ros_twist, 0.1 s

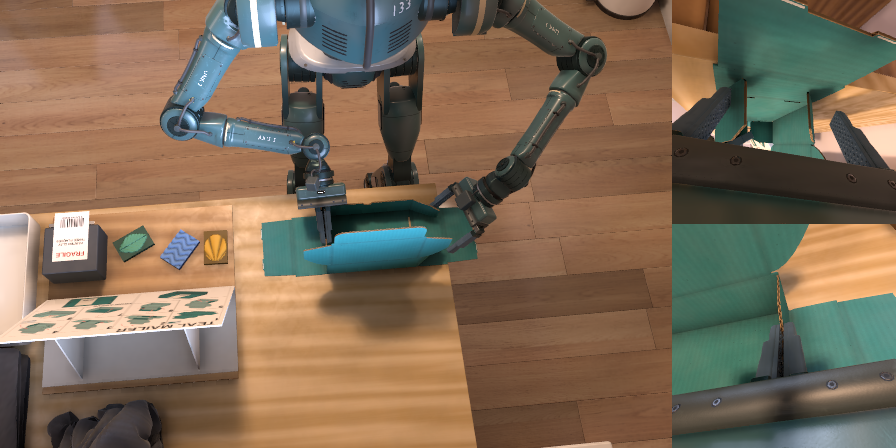R 418 -102 808, 88 4 -48, 4 -100 -1, 3. L 409 172 799, 29 -67 -69, 96 23 18, 110. Base. Camera 965 -155 2323, -36 5 -93, 8 100 2

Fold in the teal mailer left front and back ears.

right_twist: {linear: {x: 0.000, y: 0.000, z: 0.000}, angular: {x: 0.00, y: 0.00, z: 0.00}}
right_gripper: {position: 0.000}
left_twist: {linear: {x: -0.006, y: -0.074, z: 0.004}, angular: {x: -0.02, y: 0.52, z: -0.49}}
left_gripper: {position: 0.097}
cmd_vel: {linear: {x: 0.000, y: 0.000}, angular: {z: 0.00}}
